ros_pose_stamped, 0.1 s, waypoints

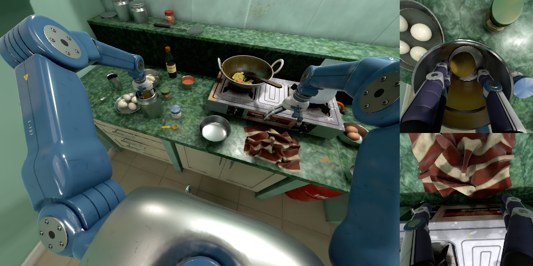R 659 -225 941, 0 0 -100, 0 100 0, 126, tips 0 -75 146, 12 74 147, -12 74 147. L 610 487 920, 13 10 -99, 35 -94 -5, 53, tips 0 29 157, 12 -43 157, -12 -39 158. Camera 146 23 1465, 51 18 -84, 32 -95 -1
right_pose: {position: {x: 0.6595, y: -0.2251, z: 0.9412}, orientation: {x: 0.000, y: -1.000, z: 0.000, w: 0.002}}
right_gripper: {position: 0.1261}
right_thumb: {thumb_x: 0.0000, thumb_y: -0.0749, thumb_z: 0.1456}
right_index: {index_x: 0.0115, index_y: 0.0736, index_z: 0.1467}
right_middle: {middle_x: -0.0115, middle_y: 0.0736, middle_z: 0.1467}
left_pose: {position: {x: 0.6099, y: 0.4870, z: 0.9195}, orientation: {x: -0.981, y: -0.174, z: -0.073, w: 0.037}}
left_gripper: {position: 0.0527}
left_thumb: {thumb_x: 0.0000, thumb_y: 0.0291, thumb_z: 0.1567}
left_index: {index_x: 0.0115, index_y: -0.0429, index_z: 0.1572}
left_middle: {middle_x: -0.0115, middle_y: -0.0385, middle_z: 0.1577}

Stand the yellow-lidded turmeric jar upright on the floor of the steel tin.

right_pose: {position: {x: 0.6602, y: -0.2245, z: 0.9415}, orientation: {x: 0.000, y: -1.000, z: 0.000, w: 0.001}}
left_pose: {position: {x: 0.6105, y: 0.4870, z: 0.9395}, orientation: {x: -0.981, y: -0.176, z: -0.068, w: 0.037}}
left_gripper: {position: 0.0000}
left_thumb: {thumb_x: 0.0000, thumb_y: -0.0459, thumb_z: 0.1237}
left_index: {index_x: 0.0115, index_y: -0.0169, index_z: 0.1566}
left_middle: {middle_x: -0.0115, middle_y: -0.0123, middle_z: 0.1563}
